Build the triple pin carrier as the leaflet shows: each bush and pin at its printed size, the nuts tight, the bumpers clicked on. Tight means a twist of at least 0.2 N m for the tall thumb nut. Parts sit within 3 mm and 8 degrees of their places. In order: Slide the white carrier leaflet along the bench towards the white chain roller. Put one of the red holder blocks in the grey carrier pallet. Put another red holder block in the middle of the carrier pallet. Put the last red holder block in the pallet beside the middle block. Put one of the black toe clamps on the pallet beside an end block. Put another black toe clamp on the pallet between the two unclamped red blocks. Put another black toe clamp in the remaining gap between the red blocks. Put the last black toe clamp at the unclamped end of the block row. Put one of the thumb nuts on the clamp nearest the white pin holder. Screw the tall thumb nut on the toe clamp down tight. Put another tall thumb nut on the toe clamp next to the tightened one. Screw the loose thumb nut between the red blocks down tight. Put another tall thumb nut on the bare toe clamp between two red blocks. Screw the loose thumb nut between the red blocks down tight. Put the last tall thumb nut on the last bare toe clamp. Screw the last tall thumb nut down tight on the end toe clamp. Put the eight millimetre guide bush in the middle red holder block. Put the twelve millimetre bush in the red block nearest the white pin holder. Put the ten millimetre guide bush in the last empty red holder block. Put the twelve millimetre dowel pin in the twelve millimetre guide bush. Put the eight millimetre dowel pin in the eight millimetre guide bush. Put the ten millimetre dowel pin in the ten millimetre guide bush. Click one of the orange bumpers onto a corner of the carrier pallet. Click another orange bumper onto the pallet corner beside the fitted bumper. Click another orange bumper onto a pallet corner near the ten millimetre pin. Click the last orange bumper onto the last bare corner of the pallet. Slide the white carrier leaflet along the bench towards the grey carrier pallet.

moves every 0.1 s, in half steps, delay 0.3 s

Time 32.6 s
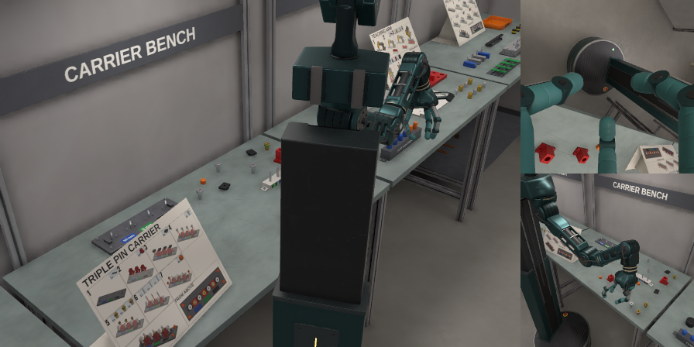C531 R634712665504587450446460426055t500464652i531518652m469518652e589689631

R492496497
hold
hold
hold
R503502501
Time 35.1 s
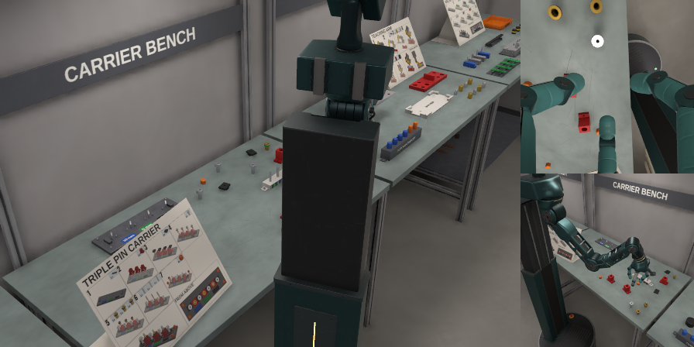C531 R578734694501599488525488404052t500466653i530517653m470517653e570711635

R429582475510474502500
R457564485507484501500
R480540493503492503500
R495518498
hold
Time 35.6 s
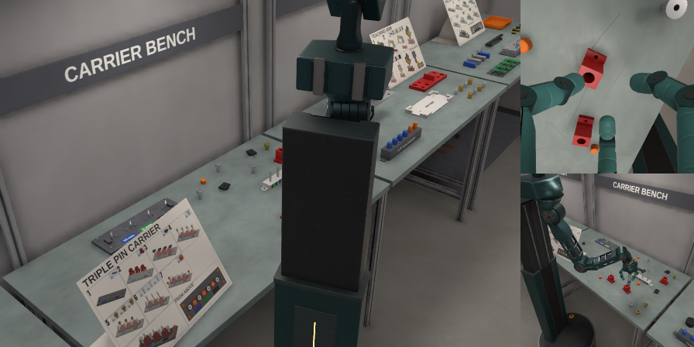C531 R552758688501600499553499415052t500466653i530517653m470517653e557726614

R500500500500500500500
R500498500
hold
hold
hold
R482510503500496500500
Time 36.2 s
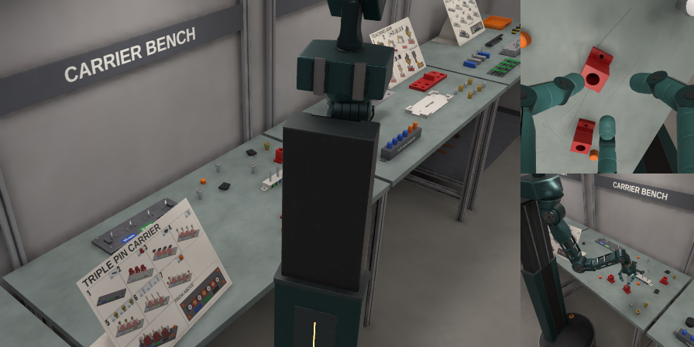C531 R551762687500600500555500417052t500466653i530517653m470517653e556728611

R466520507500494500500
R472530505
R488536503500498500500
R496540500
R499540498t500504500i497498500m503498500
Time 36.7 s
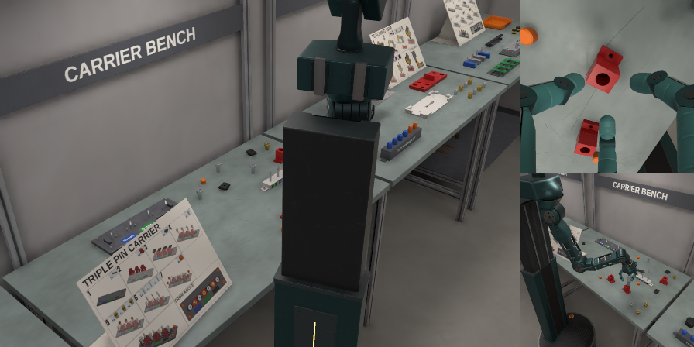C531 R546765688500600500558500418052t500466653i530517653m470517653e555728611

R502538499t500506500i495497500m505497500
R502534499t500506500m505497500
R500522500t500506500i495497500m505497500
R498510501t500506500i495497500m505497500
R500504500t500506500i495497500m505497500
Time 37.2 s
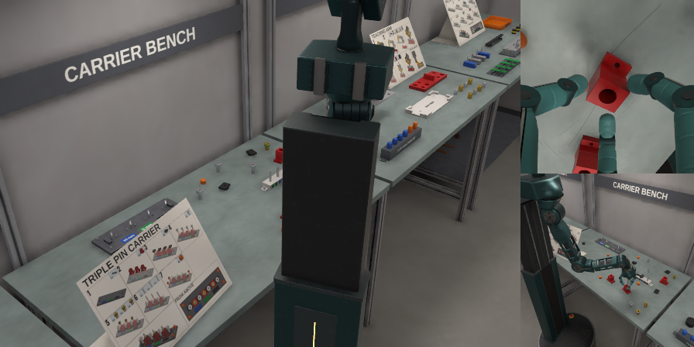C531 R546776688500600500558500419042t500471653i526515653m474515653e555729609

Rt500506500i499500500m501499500
Rt500504498i495497498m505497497
Rt500508496i489493495m512493494
R500496500t500511494i482490491m518490491
R500478500t500512494i482490491m518490491
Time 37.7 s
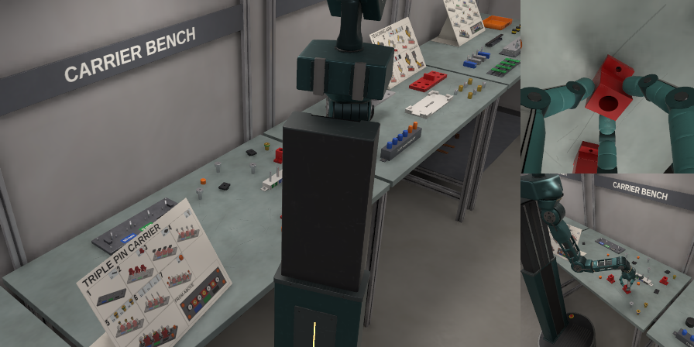C531 R546778688500600500558500419034t500477653i523513653m477513654e555729608

R500456500t500511495
R498434501
R500422500
R500440500m518491492
R500466500
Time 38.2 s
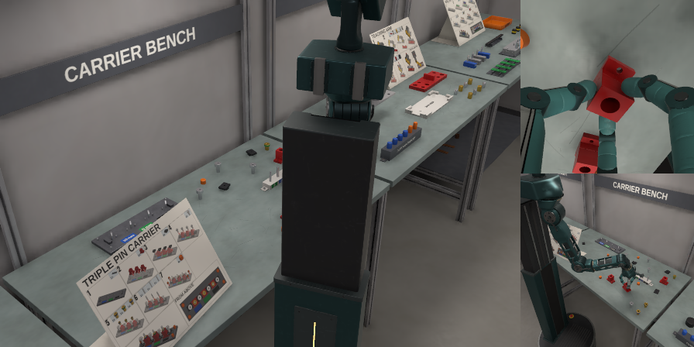C531 R546769688500600500558500419030t500479651i522513652m479512652e555728610

R500484500
hold
Rt500510496i482491492m518491492
Ri482491492m518491492
Ri482491492m518491492 B500500501
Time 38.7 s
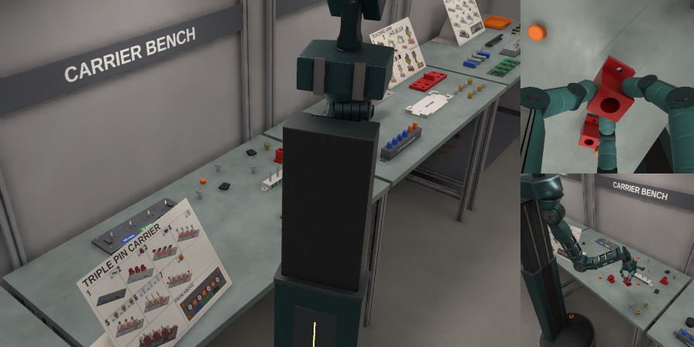C531 R546760688500600500558500419030t500479651i522513652m479512652e555727612

Ri482491492m518491492 B501500504
Ri482491492m518492492 B503500511
Ri482492492m519492492 B506500521
Ri482492492m519492492 B509500530
Ri481492492m519492492 B511500539
Ri481492491m519492491 B513501547
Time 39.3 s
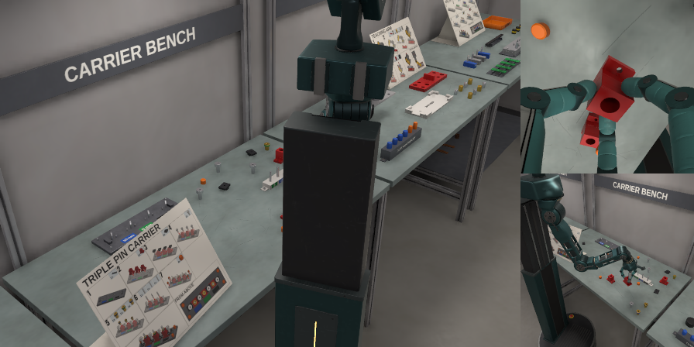C531 R544760689500600500560500420030t500479652i522513652m479512652e554727613

R498500501i481492491m519492491 B516501554
Ri481492491m519492491 B518501560
R498500500i481492491m519492491 B520501567
R498500500i481492491m519492491 B521502574
R498500500i481492491m519492491 B523502579
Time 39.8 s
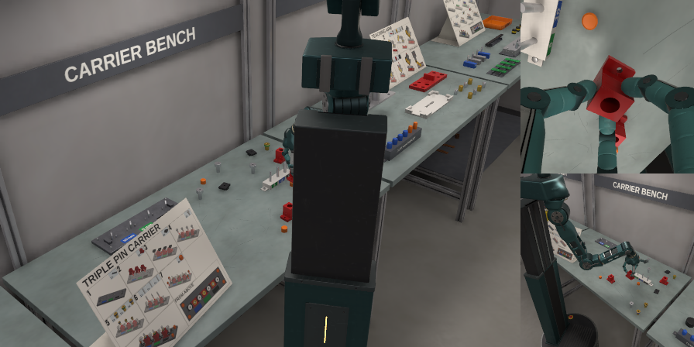C531 R526760694500600500571500430030t500479652i522513652m479512652e549727620

Ri481492491m519493491 B524502582
Ri481492491m519493491 B525503585
Ri481493491m519493491 B525503588
Ri481493491m519493491 B526503587
Ri481493491m519493491 B526503587
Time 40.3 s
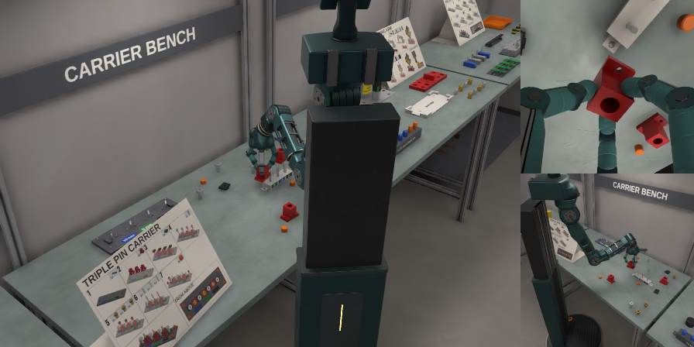C531 R494760695500600500587500451030t500479652i522513652m479512652e536727629

Ri481493491m519493491 B527503587
Ri481493491m519493491 B526503584
Ri481493491m520493491 B525503582
Ri481493491m520493491 B524503578
Ri481493491m520493491 B523503573
